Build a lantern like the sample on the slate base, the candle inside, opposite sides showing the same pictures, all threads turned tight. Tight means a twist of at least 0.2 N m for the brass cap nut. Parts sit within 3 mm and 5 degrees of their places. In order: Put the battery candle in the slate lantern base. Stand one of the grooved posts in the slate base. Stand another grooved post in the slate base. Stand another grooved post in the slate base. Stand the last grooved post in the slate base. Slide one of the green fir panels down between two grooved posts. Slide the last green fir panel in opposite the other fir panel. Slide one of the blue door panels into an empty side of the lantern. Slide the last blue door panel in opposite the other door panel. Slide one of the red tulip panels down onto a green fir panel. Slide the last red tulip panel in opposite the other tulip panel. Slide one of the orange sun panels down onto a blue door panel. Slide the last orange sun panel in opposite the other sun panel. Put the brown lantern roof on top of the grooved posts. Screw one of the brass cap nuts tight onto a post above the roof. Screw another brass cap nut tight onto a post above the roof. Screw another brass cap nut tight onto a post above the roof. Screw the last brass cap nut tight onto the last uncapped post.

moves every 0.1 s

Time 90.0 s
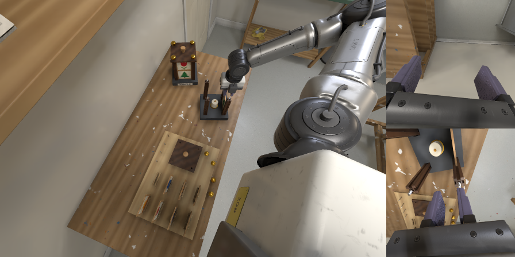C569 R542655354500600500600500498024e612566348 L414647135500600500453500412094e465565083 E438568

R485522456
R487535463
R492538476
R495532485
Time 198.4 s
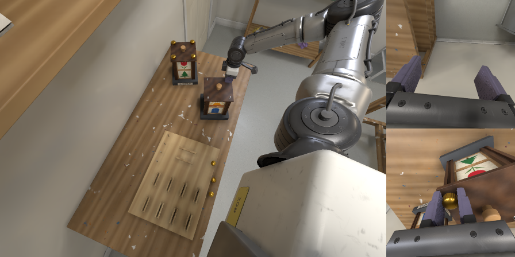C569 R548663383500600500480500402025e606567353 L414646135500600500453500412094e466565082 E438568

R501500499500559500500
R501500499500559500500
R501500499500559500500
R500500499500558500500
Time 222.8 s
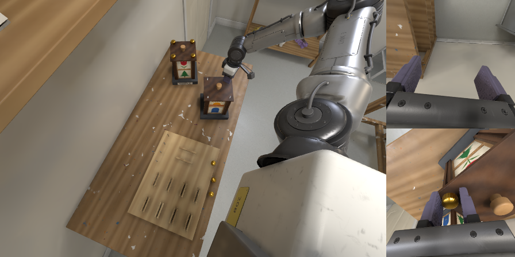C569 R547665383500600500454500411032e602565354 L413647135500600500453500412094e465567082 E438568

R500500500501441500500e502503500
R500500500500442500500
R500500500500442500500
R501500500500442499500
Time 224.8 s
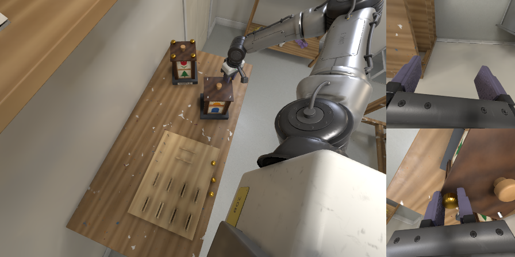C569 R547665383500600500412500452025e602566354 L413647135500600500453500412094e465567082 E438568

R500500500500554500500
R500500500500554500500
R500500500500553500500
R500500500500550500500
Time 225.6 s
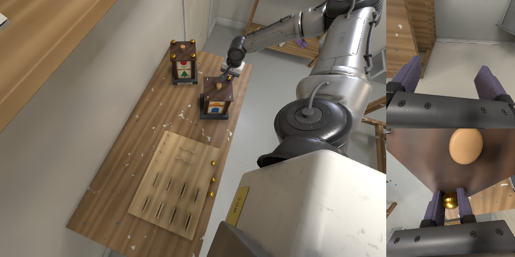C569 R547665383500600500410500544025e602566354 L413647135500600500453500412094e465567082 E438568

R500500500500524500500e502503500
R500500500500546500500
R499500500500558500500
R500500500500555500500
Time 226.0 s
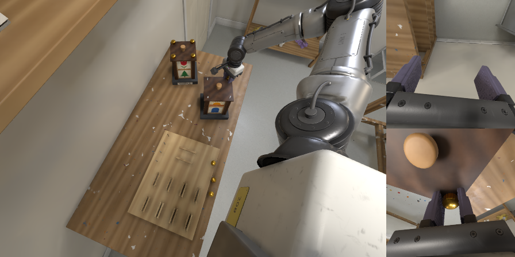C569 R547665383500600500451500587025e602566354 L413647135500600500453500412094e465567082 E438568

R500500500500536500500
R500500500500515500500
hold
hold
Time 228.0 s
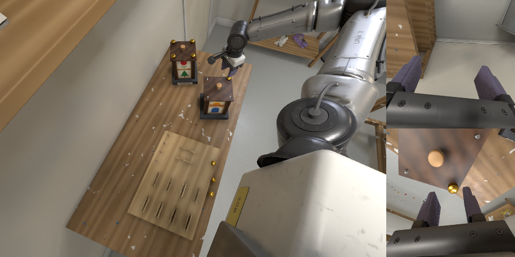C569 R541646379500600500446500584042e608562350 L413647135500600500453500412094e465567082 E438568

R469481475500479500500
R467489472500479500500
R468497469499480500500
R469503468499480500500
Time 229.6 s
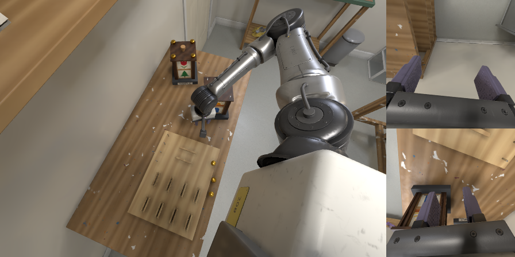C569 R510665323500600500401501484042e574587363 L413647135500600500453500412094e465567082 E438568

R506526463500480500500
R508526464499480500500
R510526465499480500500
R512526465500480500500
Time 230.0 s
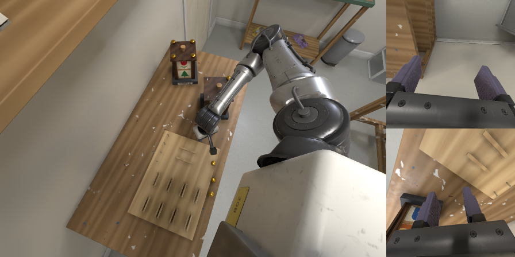C569 R514677306500600500411500454042e566598362 L413647135500600500453500412094e465567082 E438568

R513526466500479500500
R514527467500479500500e483526491
R516527468500480500500e484526490
R516527468500480500500
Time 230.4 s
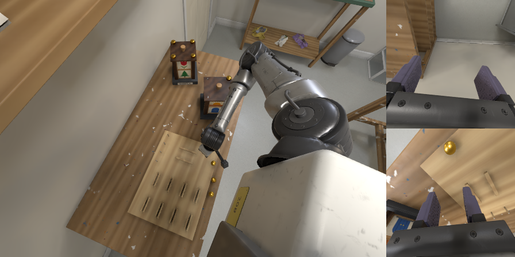C569 R520688292500600500429500430042e559609358 L413647135500600500453500412094e465567082 E438568

R518528469500480500500
R517529472500480500500
R514526479500483500500
R509521486500487500500
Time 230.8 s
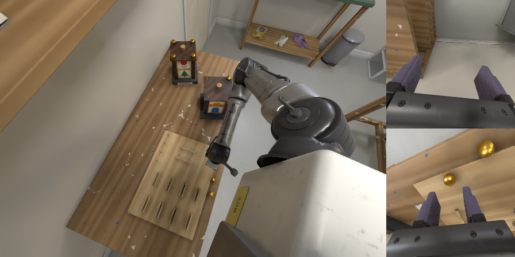C569 R526699282500600501450500414042e555620352 L413647135500600500453500412094e465567082 E438568

R505513493500493500500
hold
hold
hold
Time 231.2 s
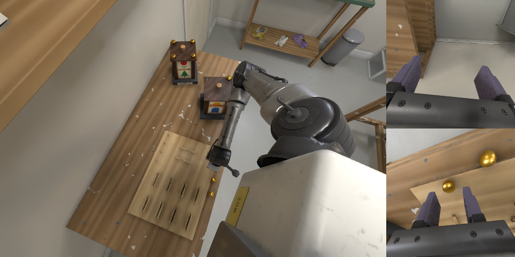C569 R527701280500600501453500412042e554623350 L413647135500600500453500412094e465567082 E438568

hold
R500514502e497502499
R501527504e496506496
R501529503
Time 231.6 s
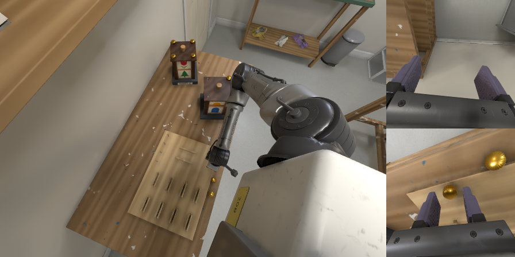C569 R527709281500600500453500412042e553624349 L413647135500600500453500412094e465567082 E438568

R501521501
R500512501
hold
R500500500
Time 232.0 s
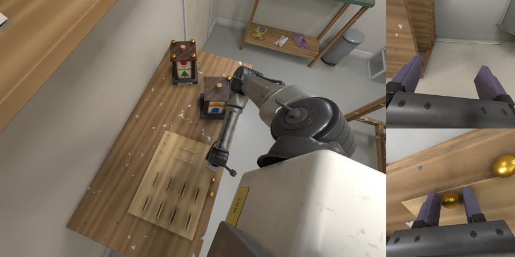C569 R527713282500600500453500412042e553626348 L413647135500600500453500412094e465567082 E438568

R500499499499500500460
R500500500499500500460
R500500500500500500460
R500500500
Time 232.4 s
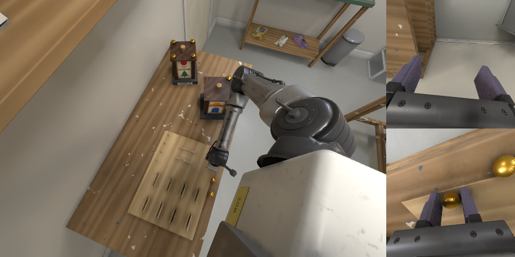C569 R527713282500600500453500412031e553626348 L413647135500600500453500412094e465567082 E438568

R500500500500500500465
hold
hold
R500500500
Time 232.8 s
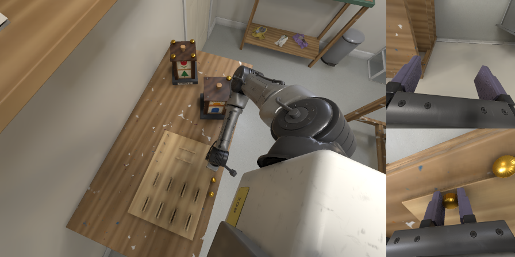C569 R527713282500600500453500412025e553626348 L413647135500600500453500412094e465567082 E438568

hold
hold
hold
hold
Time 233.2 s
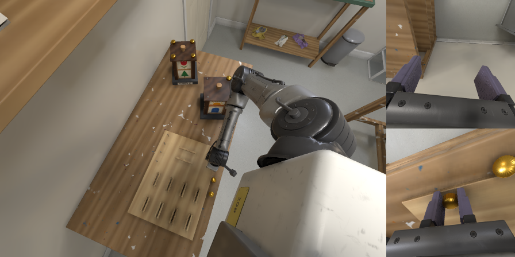C569 R527713282500600500453500412025e553626348 L413647135500600500453500412094e465567082 E438568

R499488501500498500500
R498475504500495500500
R495465513500489500500e499475517
R493461522500483500500e499466521
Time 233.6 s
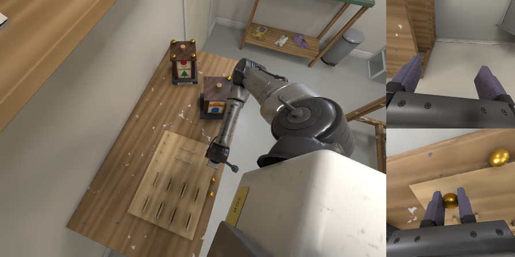C569 R526702285500600500463500407025e553621352 L413647135500600500453500412094e465567082 E438568

R490461529500480500500e502460523
R490462533500480500500
R489464535500480500500
R489465536500479500500
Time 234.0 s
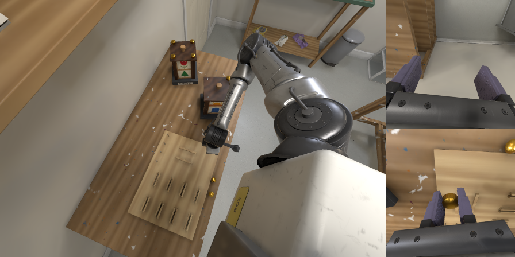C569 R522686299500600499492499400025e556603361 L413647135500600500453500412094e465567082 E438568

R490467537501479500500
R491469538501480500500
R492470540500480500500
R492470541500479500500
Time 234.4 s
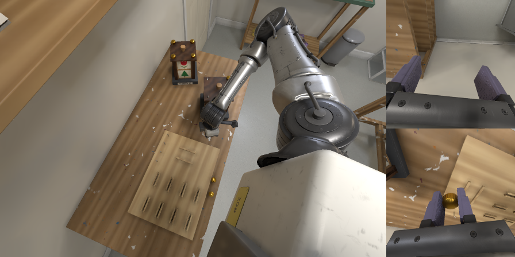C569 R518673315500600500521500402025e566587365 L413647135500600500453500412094e465567082 E438568

R493471542500479500500
R494473543501479500500
R495475544501479500500
R496477545500479500500
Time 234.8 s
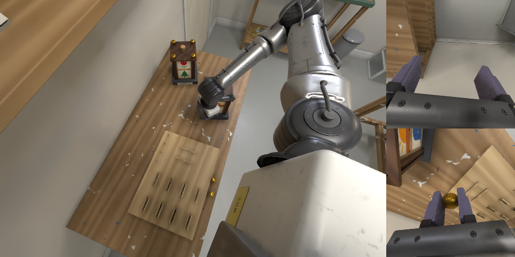C569 R516662333500600500549500413025e579577363 L413647135500600500453500412094e465567082 E438568

R497479546500479500500
R499481547500479500500
R500483548501479500500
R501486549501479500500
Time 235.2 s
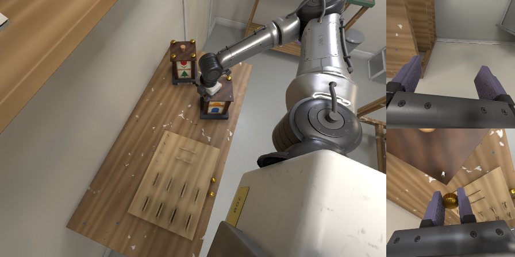C569 R516655352500600500572500431025e588573361 L413647135500600500453500412094e465567082 E438568

R503490550501479500500
R504495550500479500500
R506501550500479500500
R506506548501480500500
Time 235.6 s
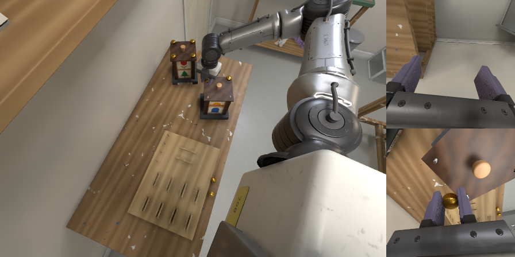C569 R517653370500600499587500452025e591572360 L413647135500600500453500412094e465567082 E438568

R506509540501483500500
R505509530501487500500
R503506516501492500500
R501503506
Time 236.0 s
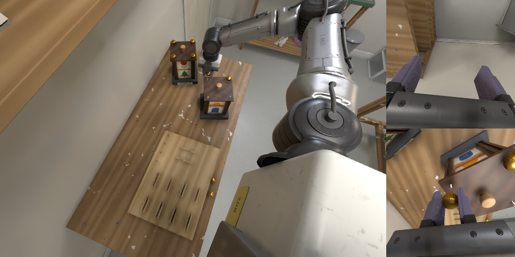C569 R519656384500600500595500469025e589573360 L413647135500600500453500412094e465567082 E438568

R500501500
hold
hold
hold
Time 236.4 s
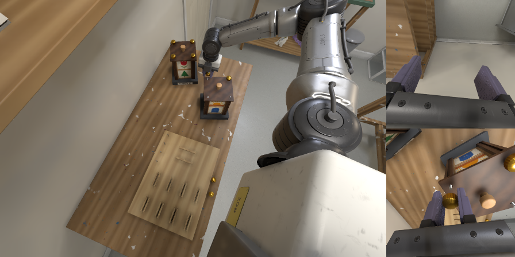C569 R519656384500600501595500470025e589573361 L413647135500600500453500412094e465567082 E438568

R500507500
R500513500
R500513500
R500509500
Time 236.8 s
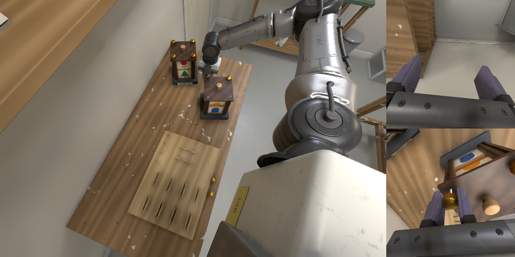C569 R519661384500600500595500470025e587574361 L413647135500600500453500412094e465567082 E438568

R500507500
R500506500
R500506500
R500505500
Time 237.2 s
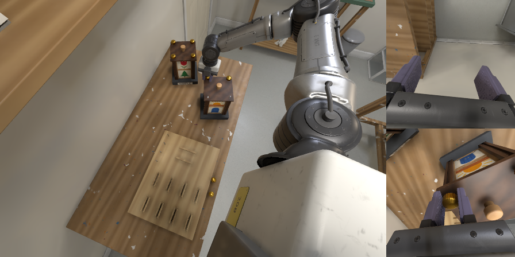C569 R519664383500600500595500470025e586574362 L413647135500600500453500412094e465567082 E438568

hold
hold
R500501500500523500500
R500501500499546500500
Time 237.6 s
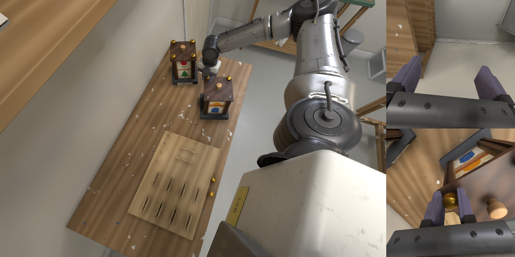C569 R519664383500600500587500451025e585574362 L413647135500600500453500412094e465567082 E438568

R500501500499558500500
R500501500500559500500
R500500500500559500500
R500500500500559500500
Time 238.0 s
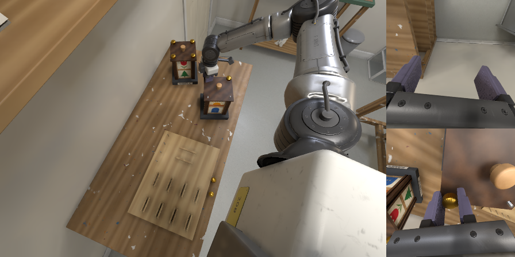C569 R519664383500600500522500402025e586575362 L413647135500600500453500412094e465567082 E438568

R500500500500559500500
R500500500500559500500
R500500500500559500500
R500500500500558500500
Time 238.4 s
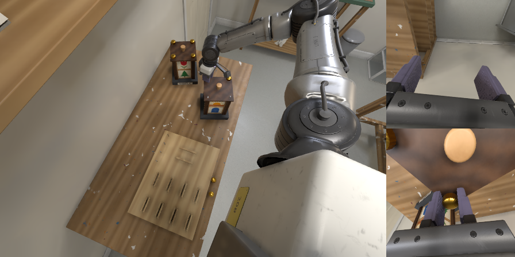C569 R519664384500600500442500419025e586575362 L413647135500600500453500412094e465567082 E438568

R500500500500558500500
R500500500500559500500
R500500500500558500500
R500500500500558500500e499497502
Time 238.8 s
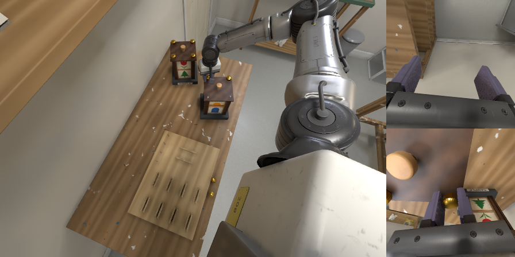C569 R519664384500600500402500478025e586575361 L413647135500600500453500412094e465567082 E438568

R500500500500559500500
R500500500500559500500
R500500500500559500500
R500500500500559501500
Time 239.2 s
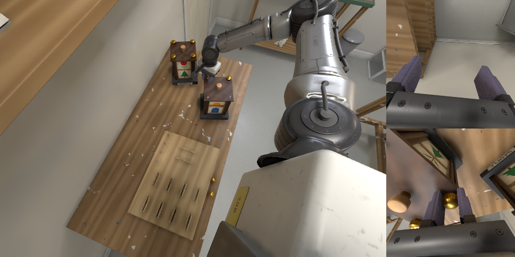C569 R520662384500600500419500558025e586573362 L414645135500600500453500412094e466565082 E438568

R500500500500559500500
R500500500500555500500
R500500500500535500500
R500500500500514500500
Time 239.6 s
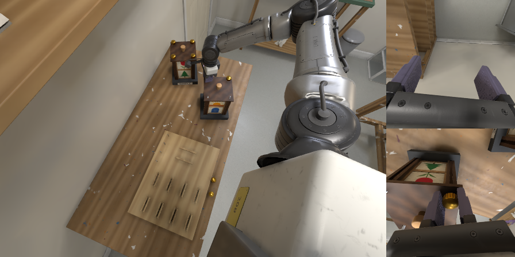C569 R520662384500600500476500597025e586573362 L414645135500600500453500412094e466565082 E438568

hold
hold
R500500500500502500510
R500500500500500500507
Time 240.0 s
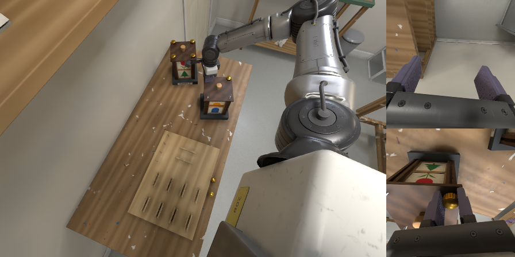C569 R520662384500600500479500598025e586573362 L414645135500600500453500412094e466565082 E438568

R500500500500480500500
R500500500500458500500
R500500500500445500500
R499500500500443500500
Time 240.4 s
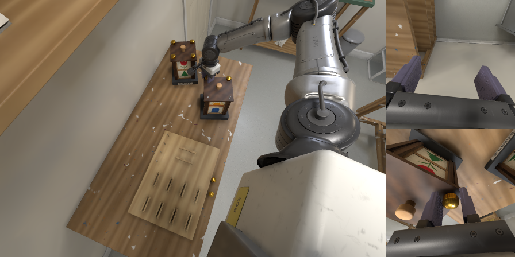C569 R520662384500600500429500570032e586573362 L414645135500600500453500412094e466565082 E438568

R500500500500443500500
R500500500500442500500
R500500500500442500500
R500500500500442500500
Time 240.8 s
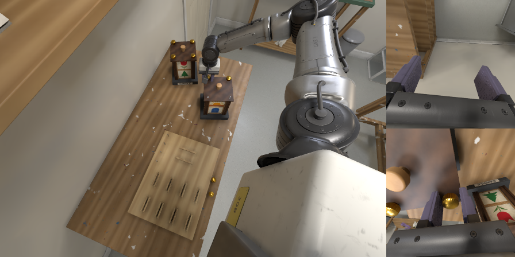C569 R520662384500600500400500495032e587574362 L414645135500600500453500412094e466565082 E438568

R500500500500442500500
R500500500500443500500
R500500500500443500500
R500500500500442500500
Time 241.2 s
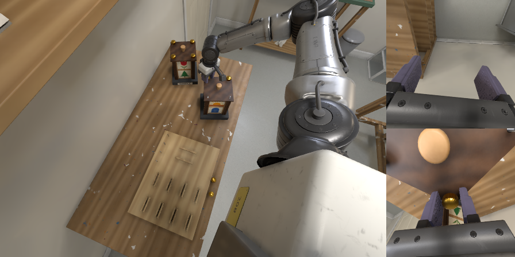C569 R520662384500600500435500424032e587574362 L414645135500600500453500412094e466565082 E438568

R500500500500442500500
R500500500500442500500e499497502
R500500500500442500500
R499499501500442500500
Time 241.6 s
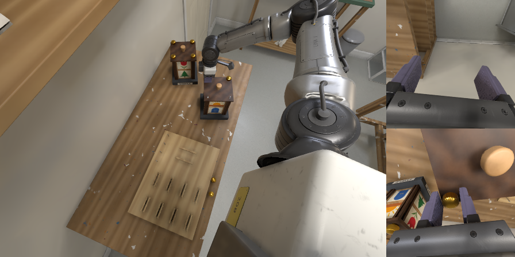C569 R520662384500600500513500401032e586573362 L414646135500600500453500412094e466565082 E438568

R500500500500443500500
R500500500500443500500
R500500500500443500500
R500500500500443500500
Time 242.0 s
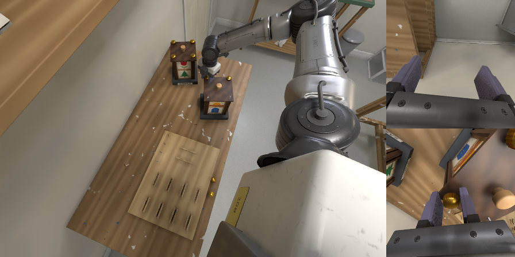C569 R520662384500600500581500441032e586574362 L414646135500600500453500412094e466565082 E438568

R500500500500442500500
R500500500500446500468
R500500500500463500500
R500500500500487500500
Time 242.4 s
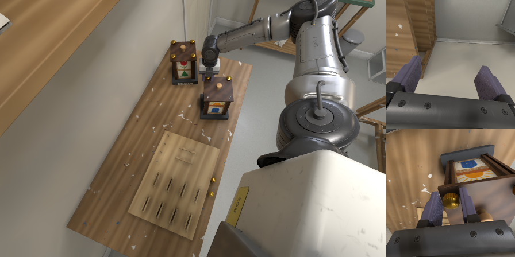C569 R520662384500600500600500501032e586574362 L414646135500600500453500412094e466565082 E438568

R500500500500518500500
R500500500500543500500e499497501 Le500500501
R499500500500556500500
R499500500500559500500
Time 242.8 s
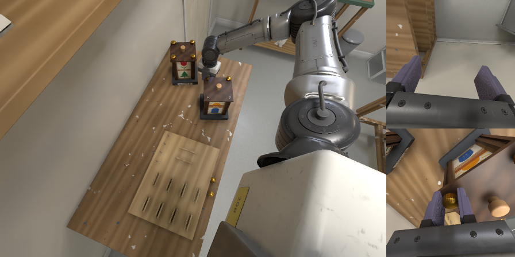C569 R520663384500600500583500444025e586574362 L414646135500600500453500412094e466565082 E438568

R499500500500559500500
R499500500500559500500
R499500500500558500500
R499500500500558500500
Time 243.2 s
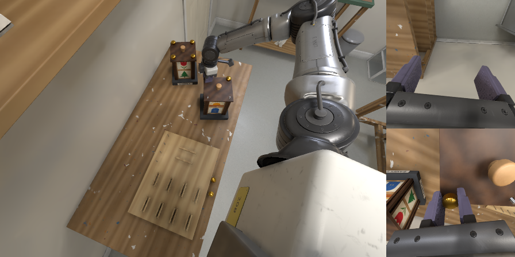C569 R520663384500600500524500403025e586574362 L414646135500600500453500412094e466565082 E438568

R499500500500559500500
R499500500500559500500
R499500500500558500500
R499500500500558500500
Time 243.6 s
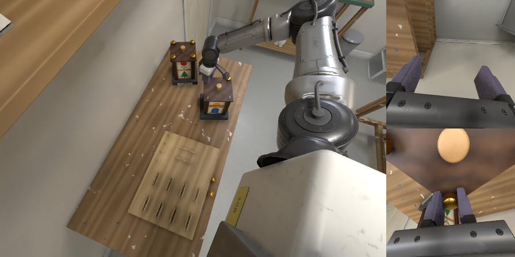C569 R520663384500600500436500423025e587574362 L414646135500600500453500412094e466565082 E438568

R499500500500559500500
R499500500500559500500
R499500500500559500500
R499500500500559500500
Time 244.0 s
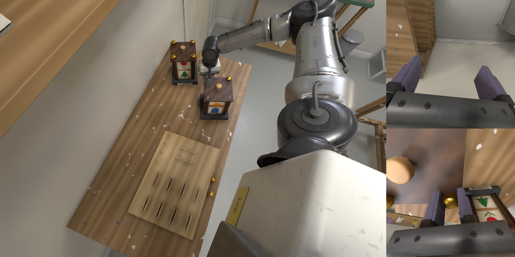C569 R520663384500600500400500497025e587574362 L414646135500600500453500412094e466565082 E438568

R499500500500558500500
R499500500500558500500
R499500500500559500500
R500500500500559500500e500499501
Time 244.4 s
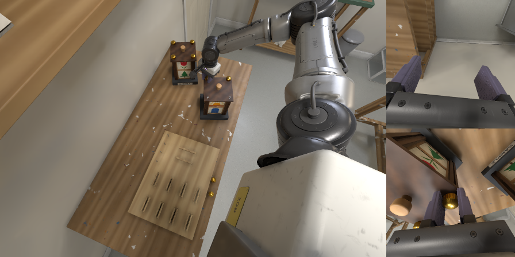C569 R520663384500600500431500572025e587575361 L414646135500600500453500412094e466565082 E438568

R500500500500558500500
R500500500500555500500
R500500500500536500500
hold
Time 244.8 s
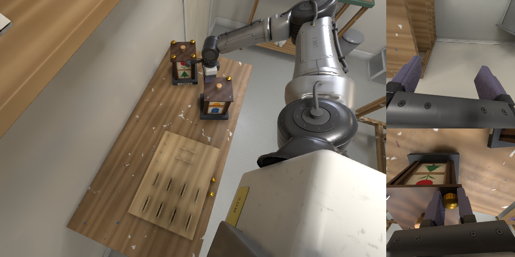C569 R520663384500600500485500599025e587574362 L414646135500600500453500412094e466565082 E438568

hold
hold
R500500500500502500510
R500500500500500500507
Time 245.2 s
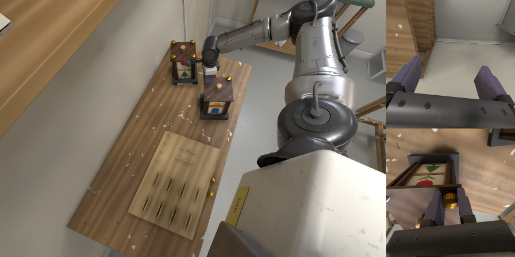C569 R520663384500600500487500599025e587574362 L414646135500600500453500412094e466565082 E438568

R500500500500482500500
R500500500500460500500
R500500500500448500500
R500500500500446500500
